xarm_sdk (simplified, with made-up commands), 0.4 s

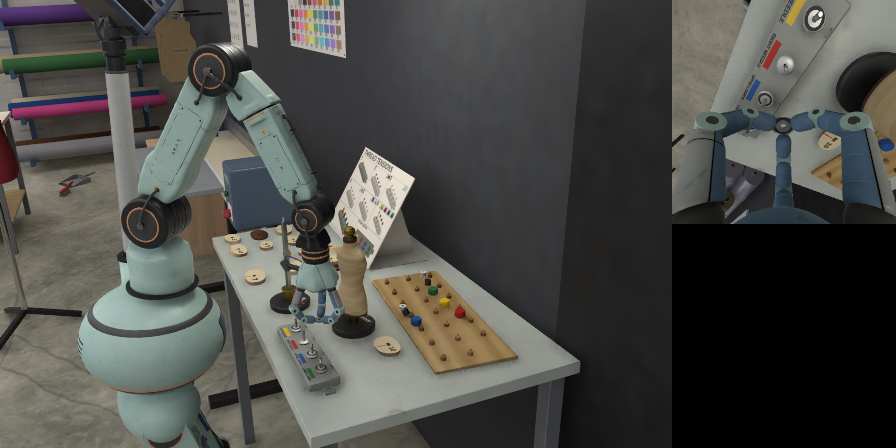R 291 -228 96, 0 0 -100, 100 4 0, 19, tips 0 -18 132, 15 8 132, -15 8 132. Base. Camera -75 -1384 782, 32 88 -35, 93 -35 -5
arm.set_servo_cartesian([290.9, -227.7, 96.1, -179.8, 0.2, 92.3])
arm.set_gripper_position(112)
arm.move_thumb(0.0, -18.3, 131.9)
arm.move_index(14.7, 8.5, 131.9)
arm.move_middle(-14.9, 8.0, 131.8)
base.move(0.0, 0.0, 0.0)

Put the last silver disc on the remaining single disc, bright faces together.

arm.set_servo_cartesian([265.6, -183.2, 68.1, -179.6, -0.2, 89.7])
arm.set_gripper_position(24)
arm.move_thumb(0.0, -14.3, 129.8)
arm.move_index(9.0, 5.6, 128.6)
arm.move_middle(-9.8, 4.6, 128.7)
base.move(0.2, 0.0, 0.0)
